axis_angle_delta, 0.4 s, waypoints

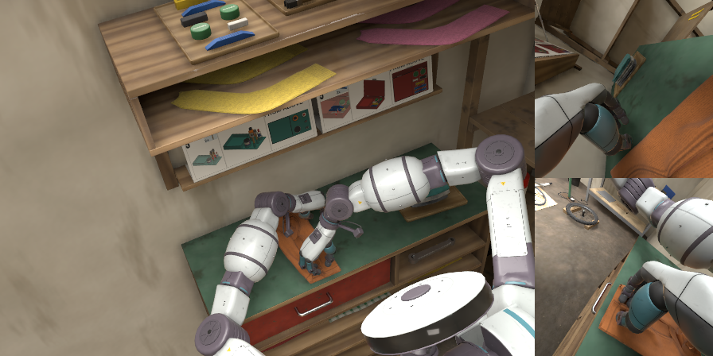R 686 -49 873, 6 -16 -99, 5 99 -16, 19, tips 21 39 153, 30 78 154, 6 78 154. L 895 -146 880, 36 -27 -89, 10 96 -25, 22, tips 21 -37 153, 30 -79 155, 6 -80 154. Base. Camera -249 397 2185, 71 -24 -66, -43 -89 -14

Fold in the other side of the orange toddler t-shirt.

right position: -0.1 -0.6 2.5; rotation: 1.00 -0.09 0.00 3.1; thumb: 0.0 0.0 0.0; index: 0.0 0.0 0.0; middle: 0.0 0.0 0.0
left position: -0.1 0.6 3.7; rotation: 0.95 -0.04 0.30 3.5; thumb: 0.0 0.0 0.0; index: 0.0 0.0 0.0; middle: 0.0 -0.1 0.0
base: 0.0 0.0 0.0
